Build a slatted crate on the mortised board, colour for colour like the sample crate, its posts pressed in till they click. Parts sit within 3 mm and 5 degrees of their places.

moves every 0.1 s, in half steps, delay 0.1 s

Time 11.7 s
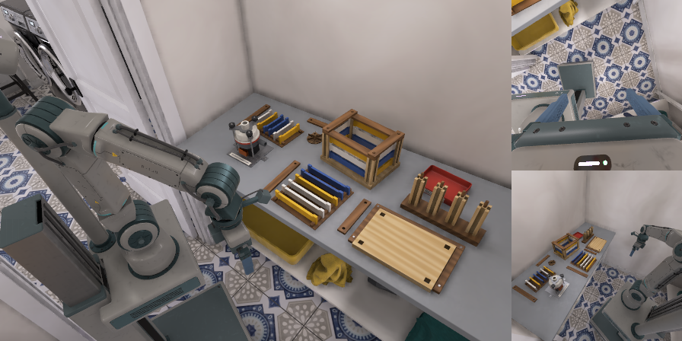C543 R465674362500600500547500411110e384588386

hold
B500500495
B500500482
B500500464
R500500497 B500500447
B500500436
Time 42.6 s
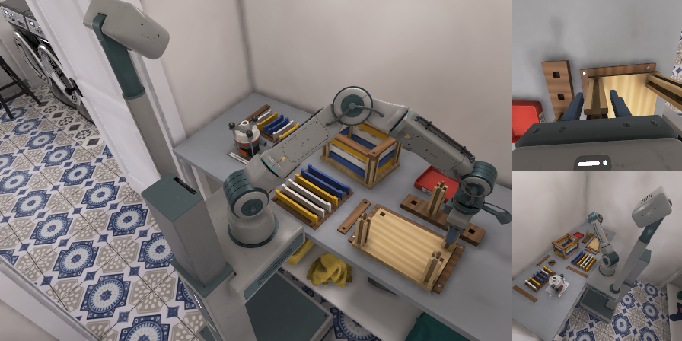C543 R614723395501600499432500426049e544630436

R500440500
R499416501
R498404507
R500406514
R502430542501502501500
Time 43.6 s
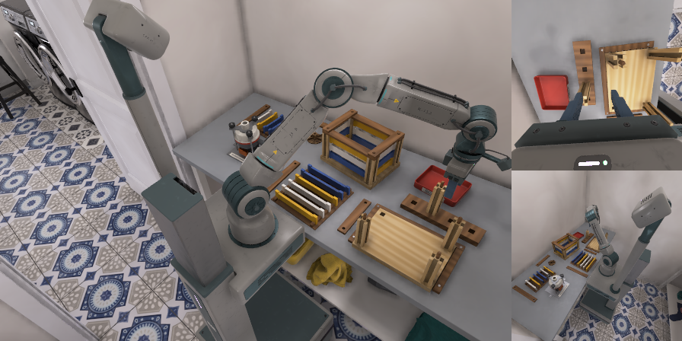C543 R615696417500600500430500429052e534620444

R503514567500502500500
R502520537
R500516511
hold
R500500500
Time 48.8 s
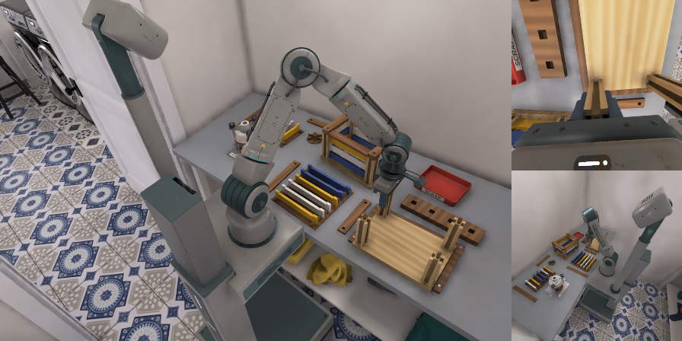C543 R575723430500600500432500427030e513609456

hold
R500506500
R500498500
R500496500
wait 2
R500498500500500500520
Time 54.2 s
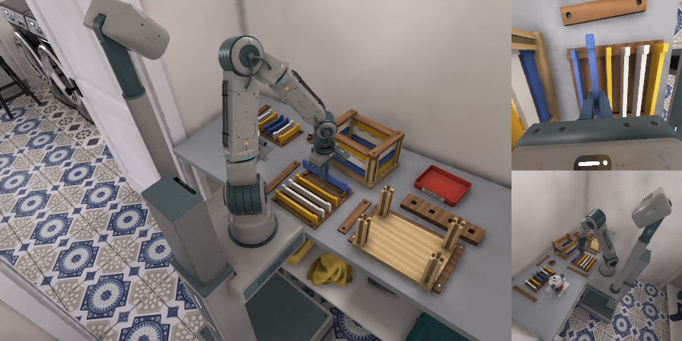C543 R532721465500600500427501432009e475596456

R537416429499498501500
R536420427
R536428427499498499500e492482422
R540440420e494492459
R542452413497498500500e503496475
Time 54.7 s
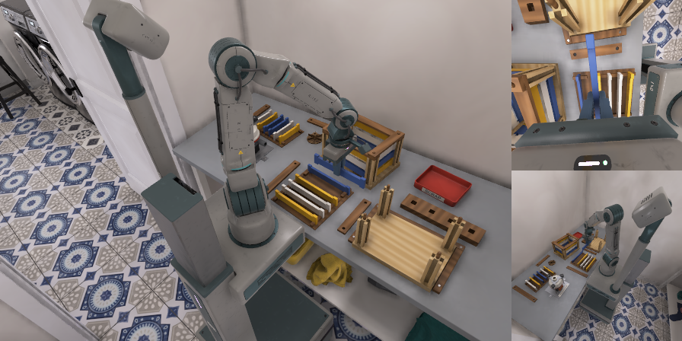C543 R541700446500600501428501430009e472588432

R537470423e513498468
R527486444500498500500e519498454
R521496461e518498447
R519496465
R519496462
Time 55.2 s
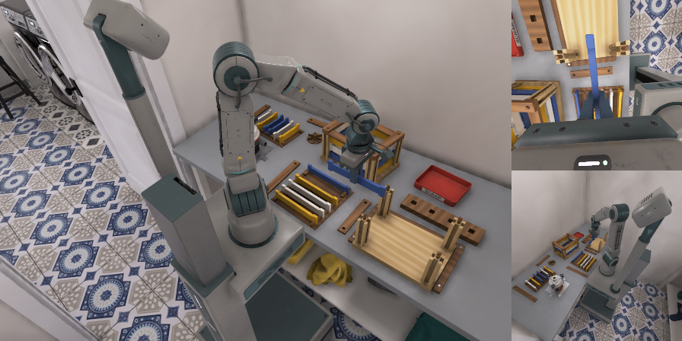C543 R549693430500600500430500429009e476587422

R521498461500498500500
R533500438e537512567
R543502415500498500500e558518564
R549502404e574522543
R550500396499498499500e582524522
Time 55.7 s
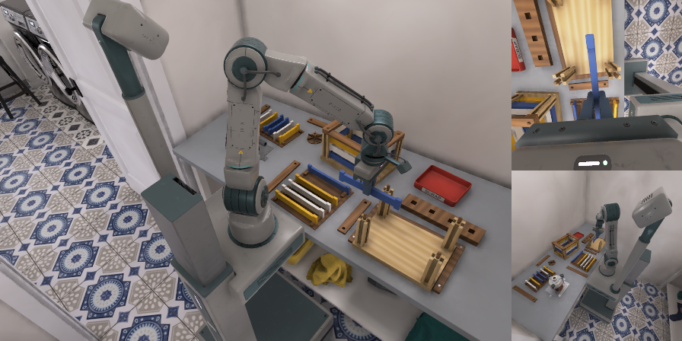C543 R557693415500600501430500428009e483590434

R551500394499498499500
R549500401499498499500
R539500422500498500500
R525500445
R511500473
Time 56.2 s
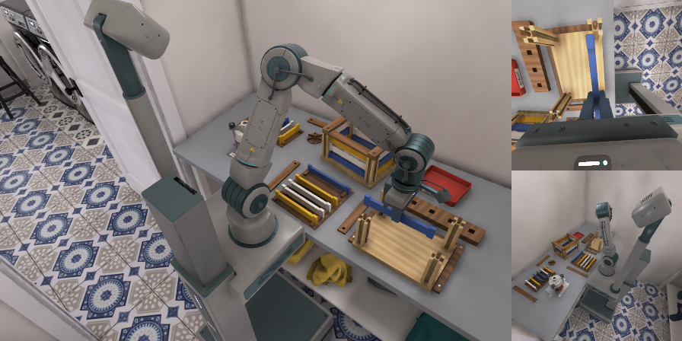C543 R570693390500600500432500427009e504597436

hold
R500498500
hold
hold
hold
R500528500497500497500
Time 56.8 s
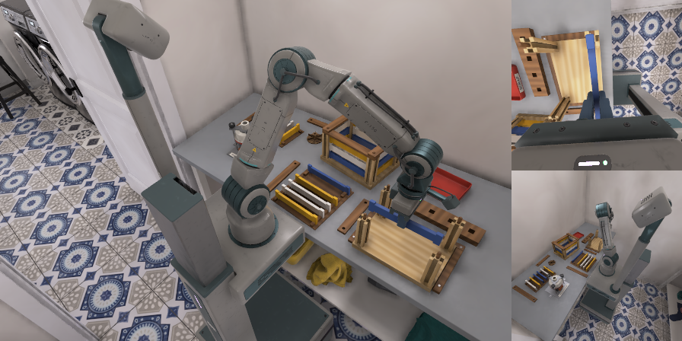C543 R571693387500600500432500427009e507598435

R503556500494500494500
R501564499493500496500
R501550499
R499530501
R496518504
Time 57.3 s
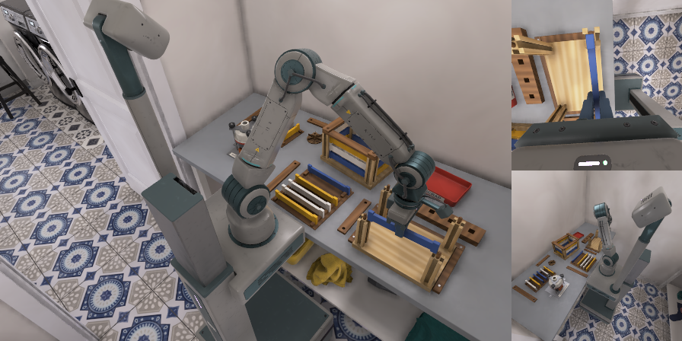C543 R571704387503600496432499427009e511600436

R497518503503500503500
R500530500506500506500
R501552499506500506500
R501570499e547530500
R500582500e551536498
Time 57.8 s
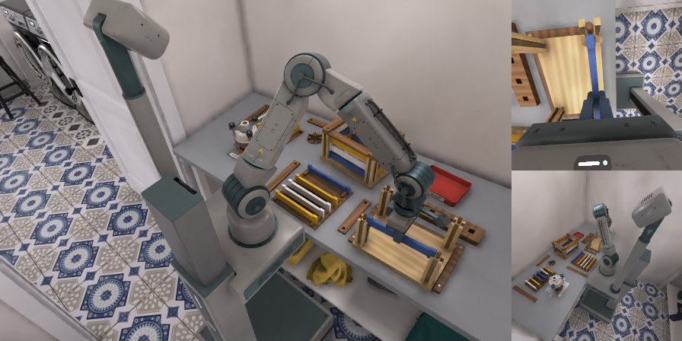C543 R571712387500600499432499427009e517603436

R500584500e550536494
R500578500501500499500e546534490
R500566500
R500548500
R500528500
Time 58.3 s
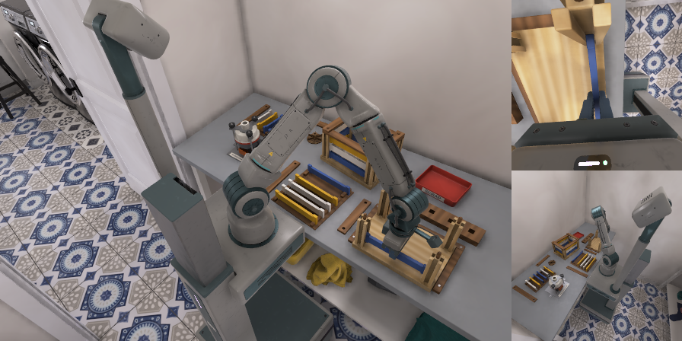C543 R571733387500600500432500427009e530612434

R500512500
hold
hold
R500502500500500500517
R500498500
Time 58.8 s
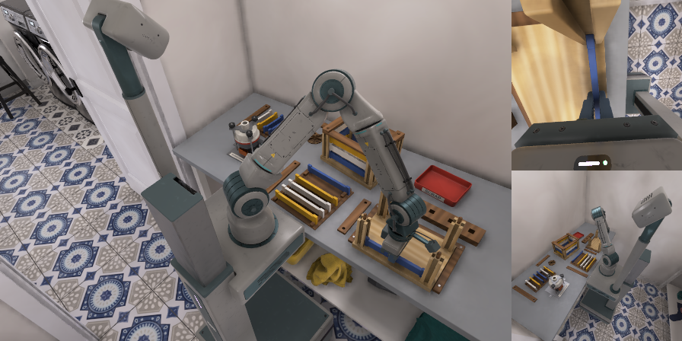C543 R571736387500600500432500427009e532614433

R500482500
R500456500
R500426500
R499402499499500501500
R499388499
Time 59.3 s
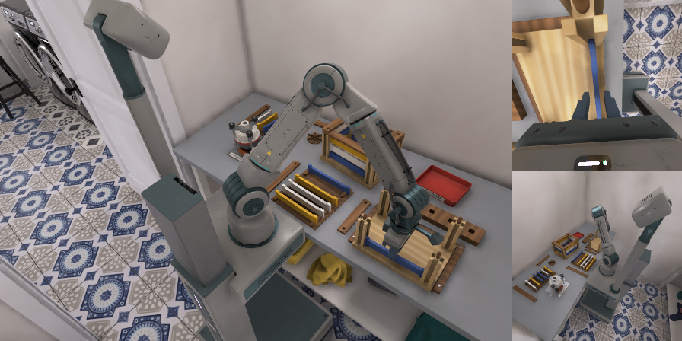C543 R571725387500600500432500427026e527610434

R499386501
R498388504e436462506
R494390511e435466504
R485410539
R472434569500502500500
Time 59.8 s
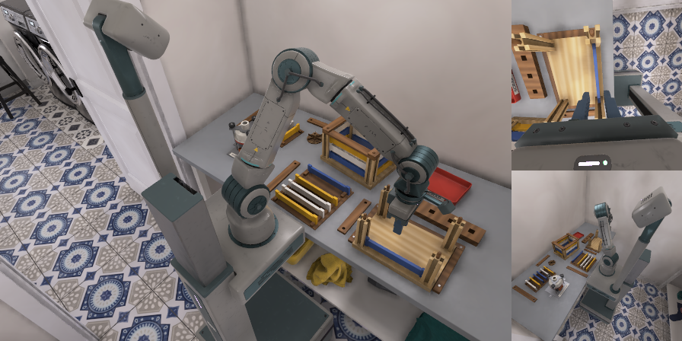C543 R570696389500600499432500427026e509599436

R464464593
R461488604500502500500
R461502607501504501500e431482500
R461508607
R459516605500502500500
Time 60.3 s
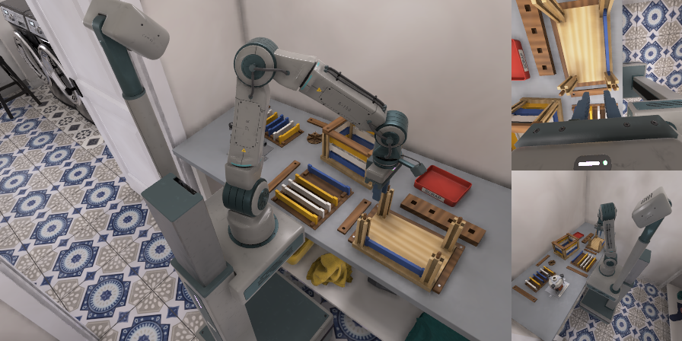C543 R561690413500600500430500429026e487591436

R461524604500502500500
R461532601
R462540600501502501500e482506536
R462546600500504500500e486510549
R462548600e487512553
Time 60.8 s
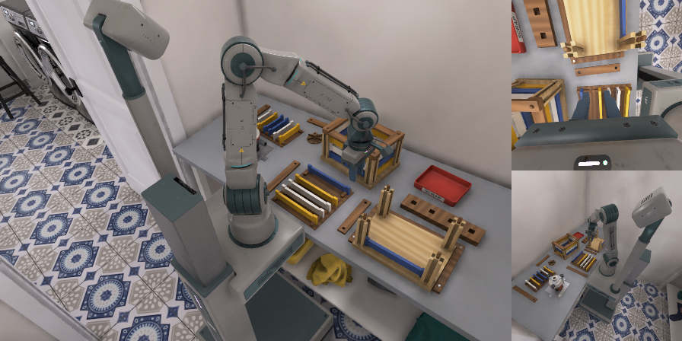C543 R550698440500600499429499430026e478590438

R462548597501502501500e489516555
R464548595503502500500
R464550595
R464552593500502500500
R471564577500502500500
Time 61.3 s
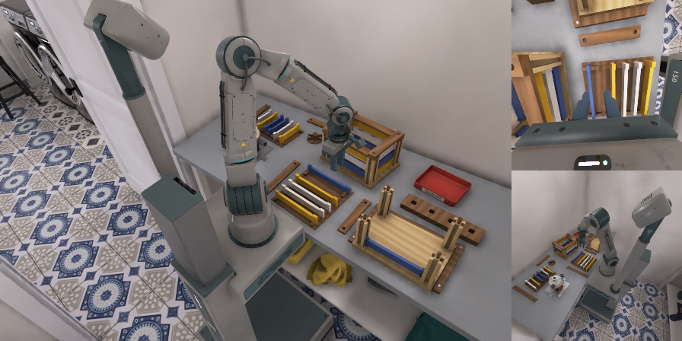C543 R540711465500600499427500432026e475595453

R479572559503502500500
R487566532
R495548513
R500526503
R500510500500500500500
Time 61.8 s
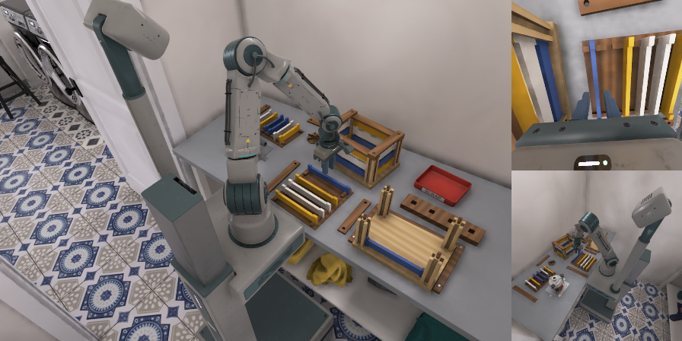C543 R536727476500600500426500433026e477602467

hold
hold
R500510500
R500524500
R500544500
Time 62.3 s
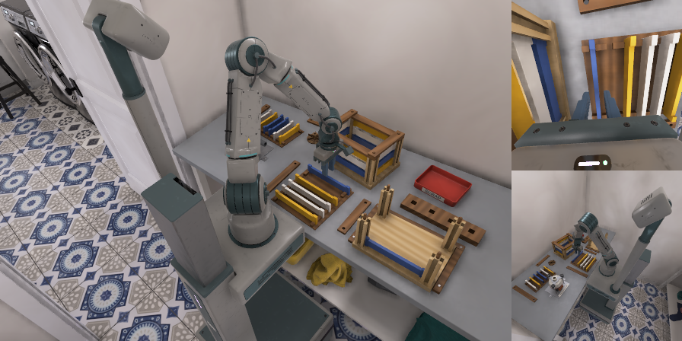C543 R536729476500600500426500433026e478603469

R501556499
R501550499
R500534500
R500516500
hold
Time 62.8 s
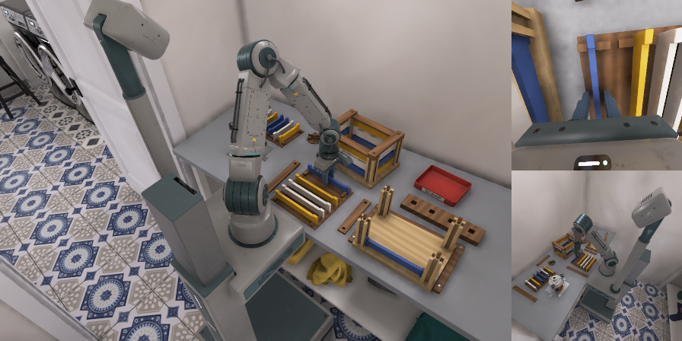C543 R536740475500600499426500433026e486609474

hold
R500498500500500500474
hold
hold
R500500500
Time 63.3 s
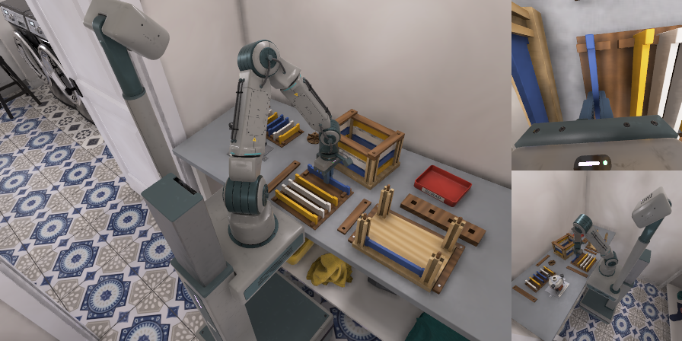C543 R536740475500600499426500433009e486609474

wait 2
R500482500
R501460499e472482485
R503428494e457468469
R509406489e452458452
R520398475e463456441
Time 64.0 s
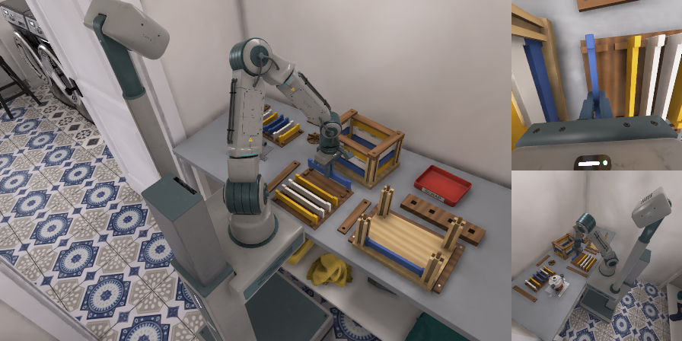C543 R537729475500600500426500433009e481605471

R533404463500498500500e479462440
R546412450
R551418443500498500500
R555422439499496501500
R557426438
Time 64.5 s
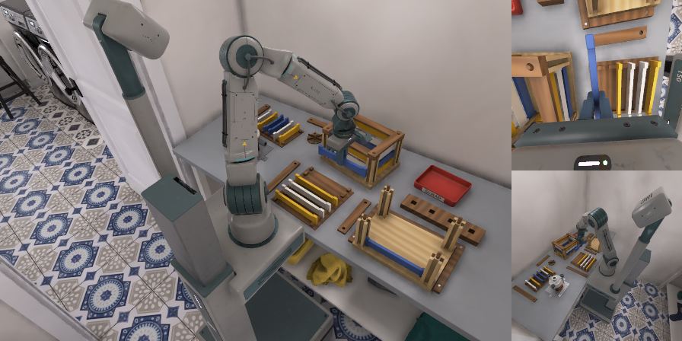C543 R547705464500600501427501431009e476596455

R562436435499498499500
R565448429499498499500
R571470424500496500500
R574490421
R575500420500498500500
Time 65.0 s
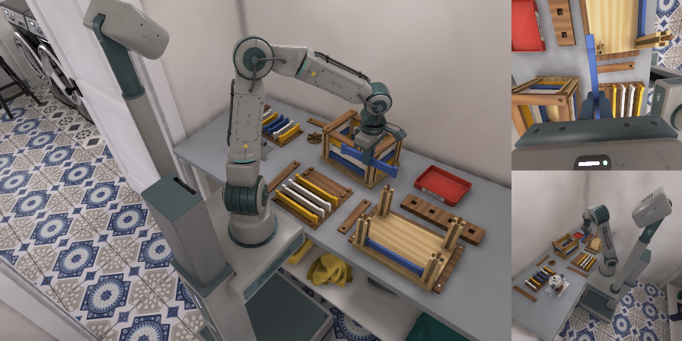C543 R564692446500600500429500429009e484594449

R574502418500498500500e576528513
R575502417
R577500418499496499500
R575500420
R571500424501498499500
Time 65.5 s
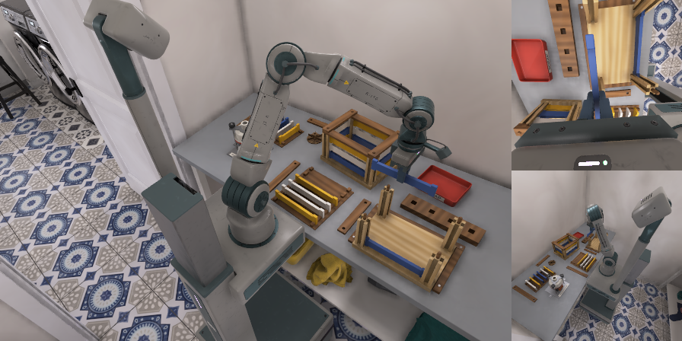C543 R584693424499600500431500427009e505601450

R554500440501498499500
R538500458
R517498481
hold
R500500500
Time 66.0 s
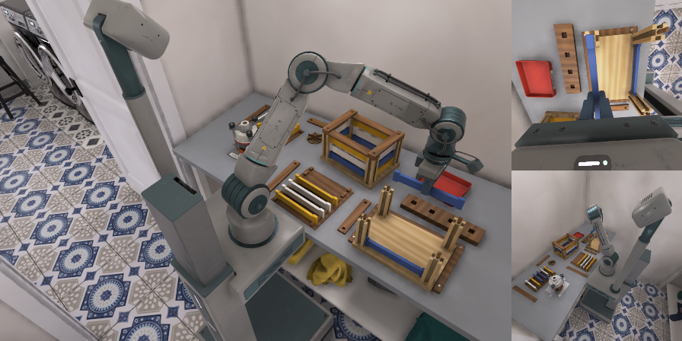C543 R595693413500600501432501427009e518607446

hold
R500506500
R500530500496500498500
R500554500493500496500e508516523
R499562501494500494500
R500552500
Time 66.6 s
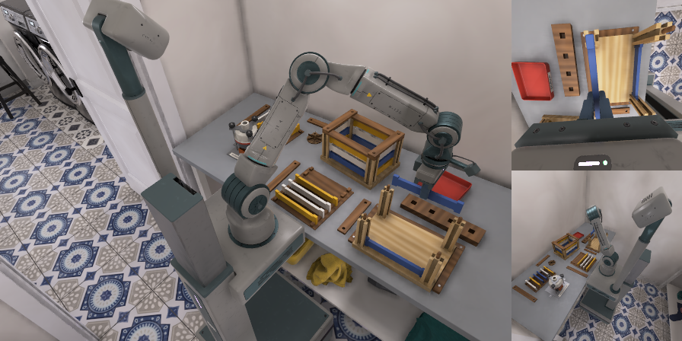C543 R595699413501600498432500427009e519609448

R499532499
R499518501501500501500
R497518503503500503500
R500530500506500506500
R501552499
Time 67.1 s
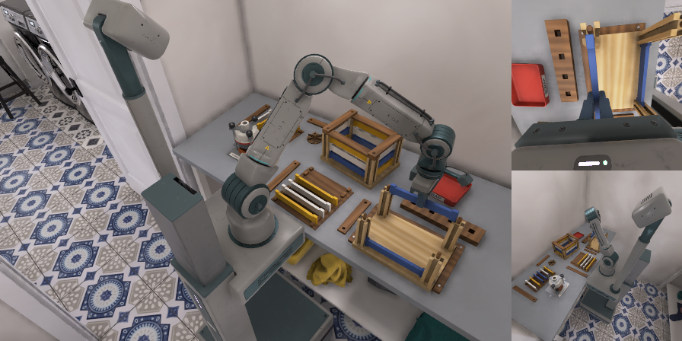C543 R594707413502600498432500427009e522612449

R501570499
R499582501
R500586500500500500500
R500580500
R501568499e530534505
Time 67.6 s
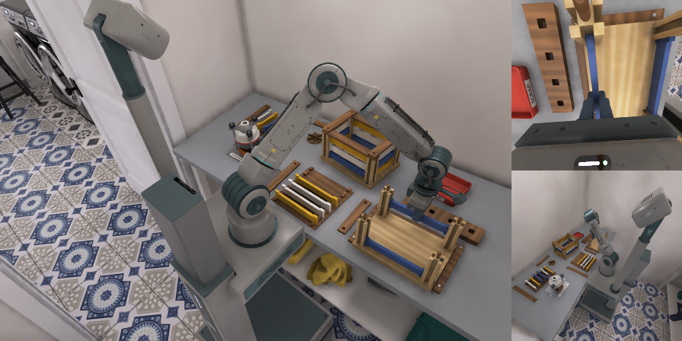C543 R595726413500600500432500427009e530619449

R500546500
R500528500
R500512500
hold
hold
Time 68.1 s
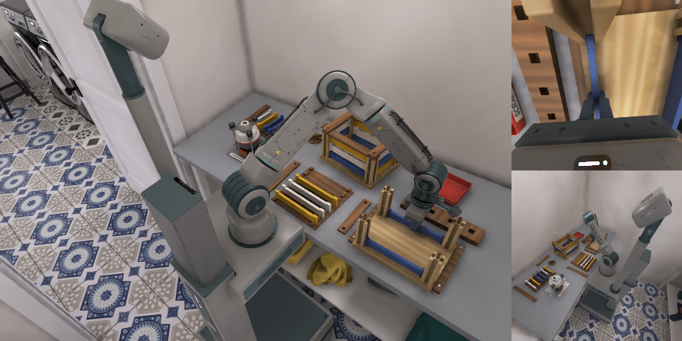C543 R595736413500600500432500427009e535624449

R500502500500500500517
R500498500
R500484500
R500462500
R499432501
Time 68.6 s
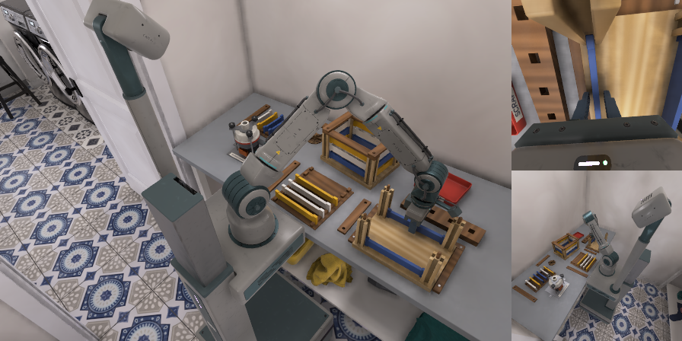C543 R595735413500600500432500427026e535624449

R497410500
R499396499
R499392499e460462499
R501394499
R500400500
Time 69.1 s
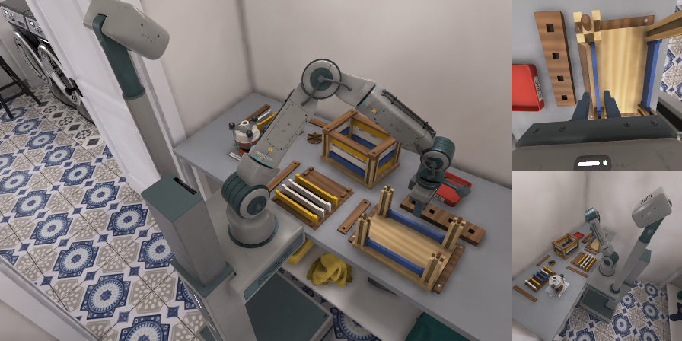C543 R594712413500600500432500427026e525614448

R500422500
R500450500
R501478501
R501492501
hold
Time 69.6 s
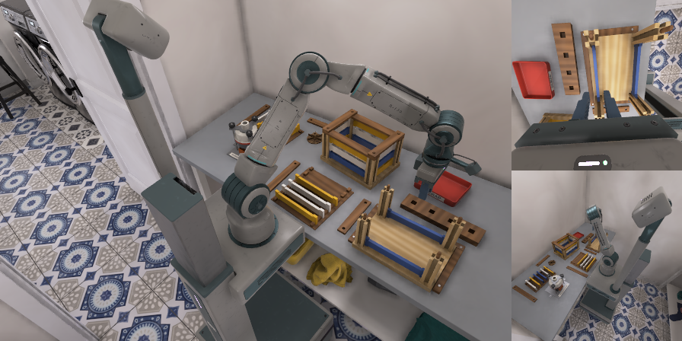C543 R595695413500600500432500427026e519608447

hold
B499500500
B491500501
B477500503
B461500505
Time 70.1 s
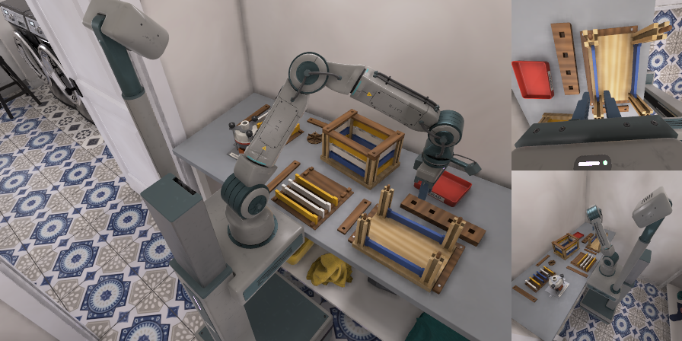C543 R594695412500600500432500427026e518608446

B449500507
B444499508
B446499508
B454500506
B466500503
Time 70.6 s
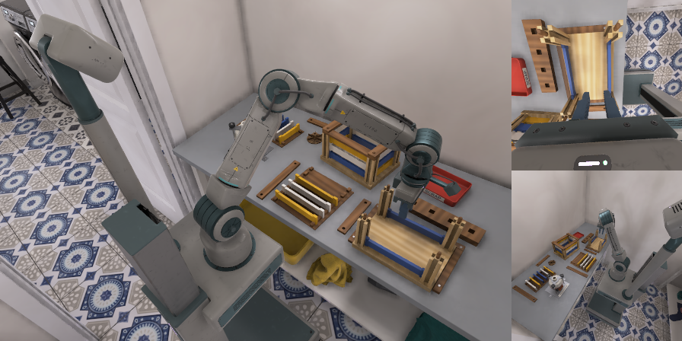C543 R574695396500600500434500425026e500608430

B482500502
hold
hold
hold
hold
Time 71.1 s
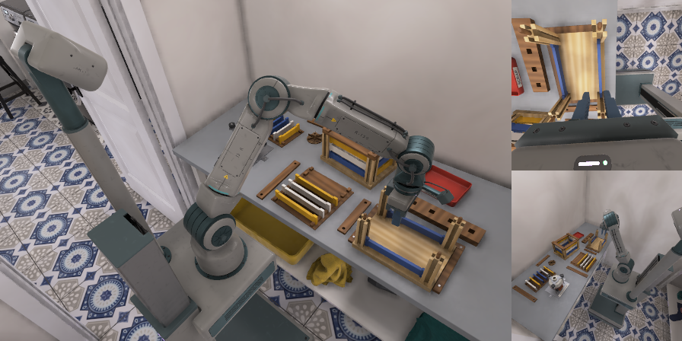C543 R570695392500600500434500425026e493608423

hold
hold
R488502514
R474504531500502500500
R454506557
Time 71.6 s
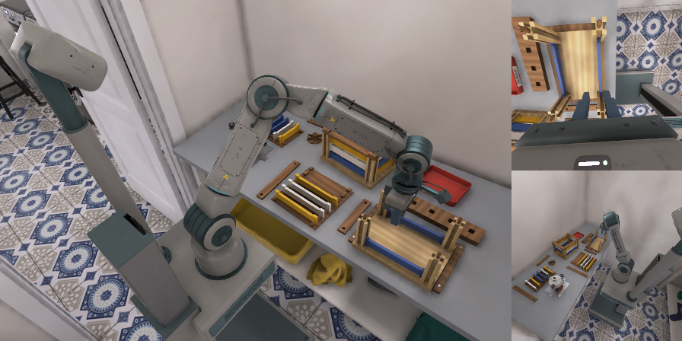C543 R568695394500600500434500425026e492608424

R439508576500504500500
R429512585
R429518588500504500500e432480526
R432526586
R433534584500504500500
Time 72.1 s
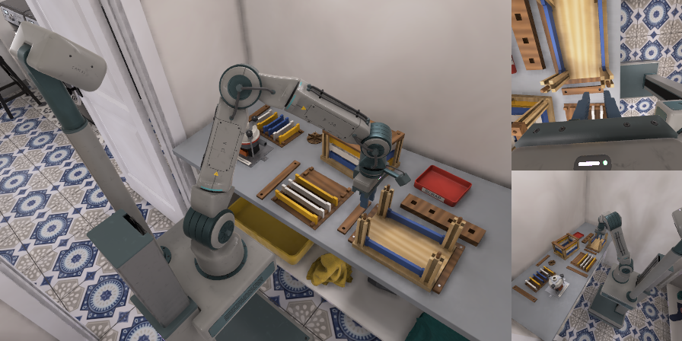C543 R552699414500600500432500427026e476601429

R435542580500504500500
R436550579
R438554580500504503500
R436554579e467512538
R436554579500504500500
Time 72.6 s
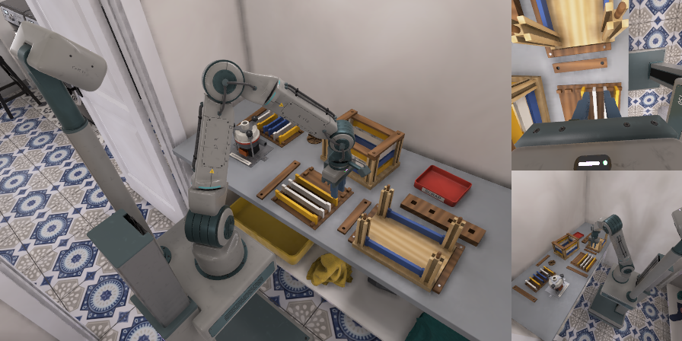C543 R535711435500600499429499429026e465601436

R438554577501504499500
R439552576500504500500
R442550573
R451540560501502501500
R468528539
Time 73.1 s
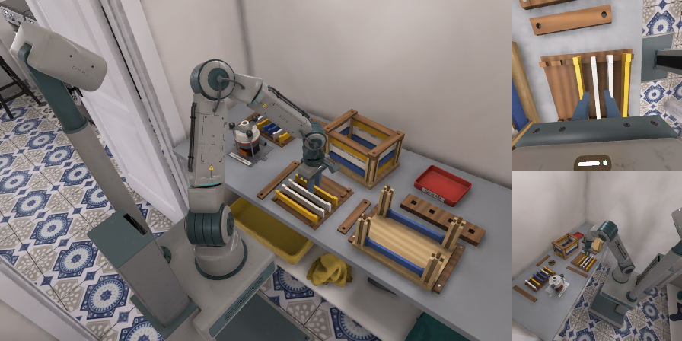C543 R519725454500600499427499431026e456605446

R486512518
R495504507
hold
hold
R501512499
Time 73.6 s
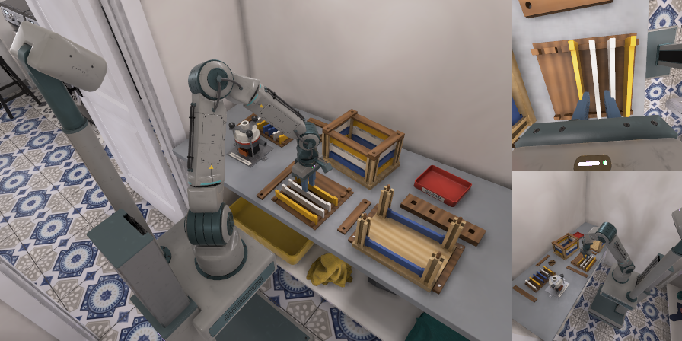C543 R516727458500600500427500432026e455606448

R500526500
R500544500499500499500
R500554500
R499548499e521526524
R500534500e515518516
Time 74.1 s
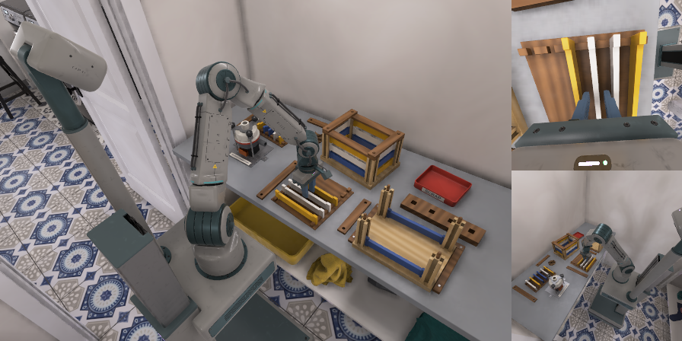C543 R516737458500600499427499432026e459610452

R500516500e508508509
Re504502502
hold
R500500500501500499474
hold
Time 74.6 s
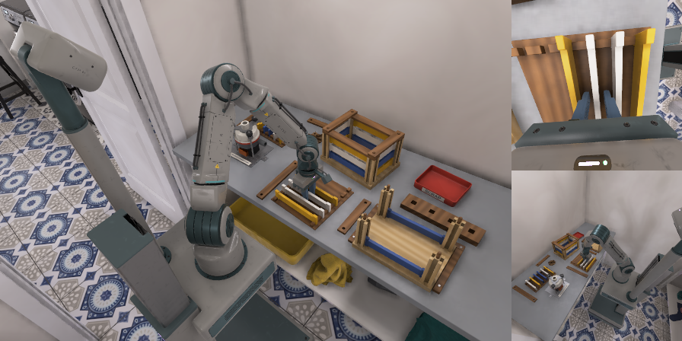C543 R516740458500600499427500432024e461613455

hold
hold
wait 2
R500480500
R500458497
R508430488
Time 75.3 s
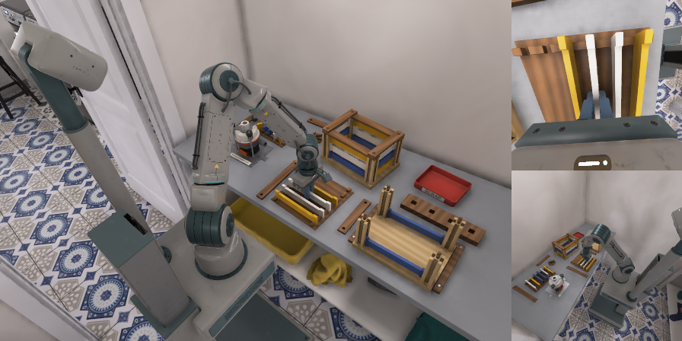C543 R516737458501600500427500432009e460612454

R518412475
R531404459e480460451
R540410445499498501500
R544414441
R547416439
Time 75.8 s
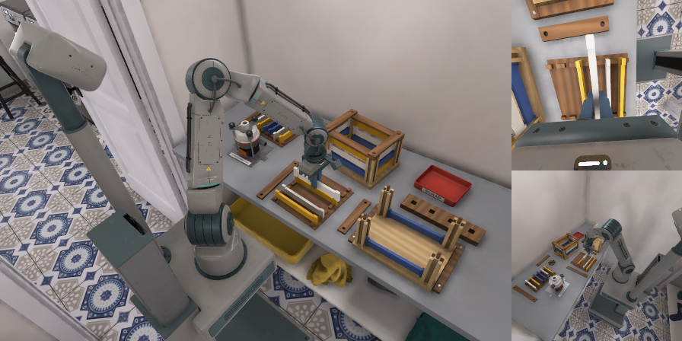C543 R523715449501600500428500431009e455602442

R549420437500498500500
R550426433
R556438428500498500500
R559450422500498500500
R564470416
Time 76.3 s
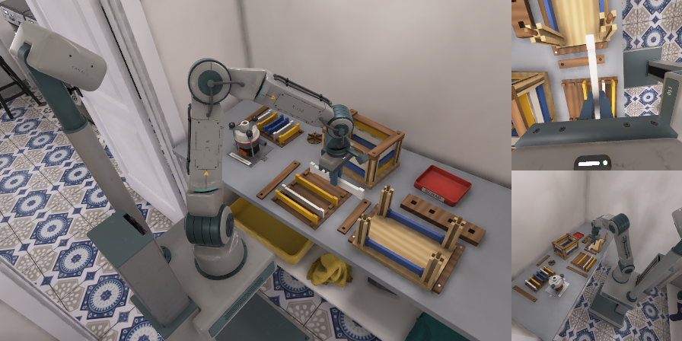C543 R536696431500600500429500430009e458596430

R567484413500498500500e558516502
R568496412500496500500
R568500412
R568500412499498499500
R570500410499498499500
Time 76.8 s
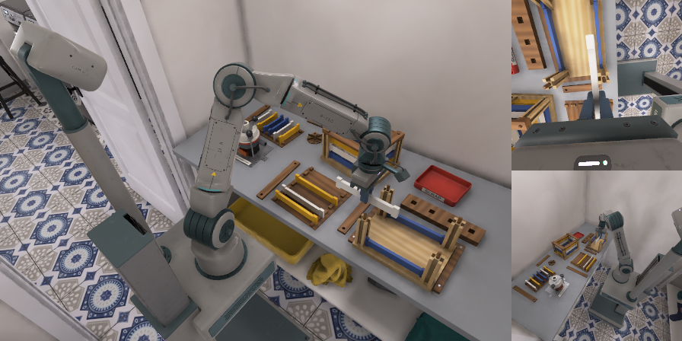C543 R554693408500600500430500428009e473600428

R567500413500498500500
R564500416500498500500
R550500433
R533500456
R515498478
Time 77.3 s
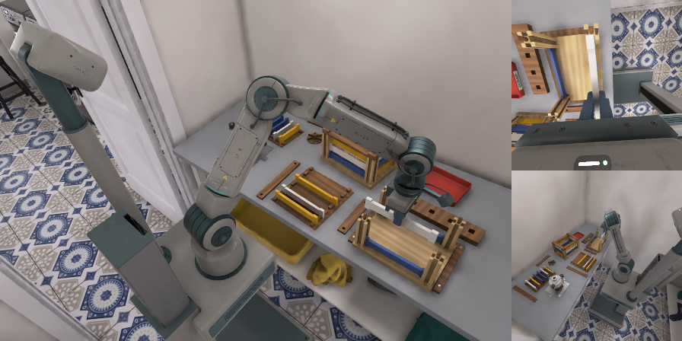C543 R570693388500600500431500427009e492607422

hold
R500500500
R500500500500498500500
R500500500
hold
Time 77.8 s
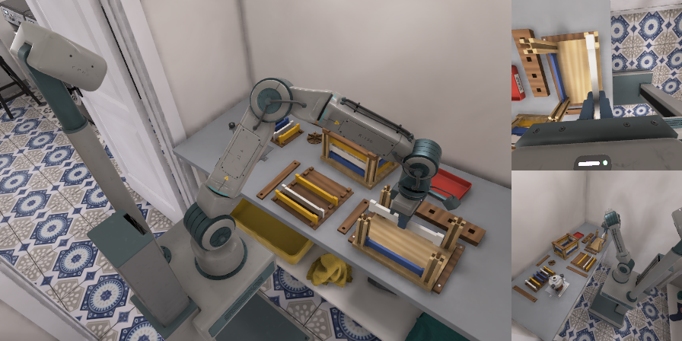C543 R571693386500600500432500427009e495608421

hold
hold
hold
R500500503
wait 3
R500528500496500498500
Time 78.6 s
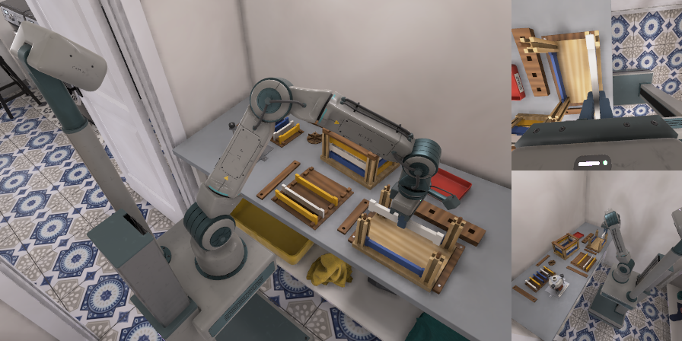C543 R571693387500600500432500427009e495608421

R501554501493500495500e510516523
R501562501493500495500
R501550499
R497532500
R497518503
